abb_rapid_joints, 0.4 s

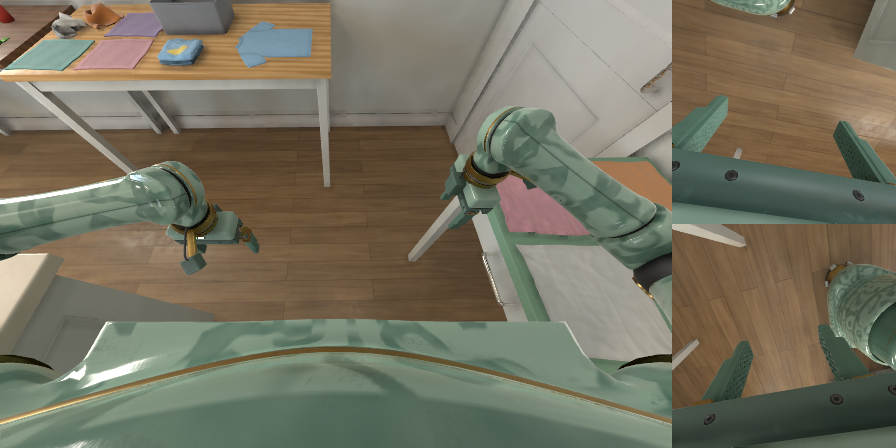R joints 44 51 -44 119 112 -133 10, 404 -266 911, 0 0 -100, -100 0 0, 68. L joints 61 62 -78 135 97 -105 105, 321 242 884, 0 0 -100, -1 100 0, 110. Torso joints 336. Base. Head 0 62. Camera 131 0 1353, 47 0 -88, 0 -100 0
T_ROB_R: MoveAbsJ [44.2,50.8,-43.8,119.2,111.8,-132.5,10.4], vmax, fine, tool0;
T_ROB_R: g_MoveTo 68.4;
T_ROB_L: MoveAbsJ [60.9,62.3,-78.4,134.6,97.3,-105.4,105.0], vmax, fine, tool0;
T_ROB_L: g_MoveTo 110.0;
Set_torso [336.4];
Set_base [0.0,0.0,0.0];
Set_head [0.0,61.9];

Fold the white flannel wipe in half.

T_ROB_R: MoveAbsJ [44.1,50.8,-43.8,119.1,111.8,-132.5,10.4], vmax, fine, tool0;
Set_base [26.2,14.1,-6.5];
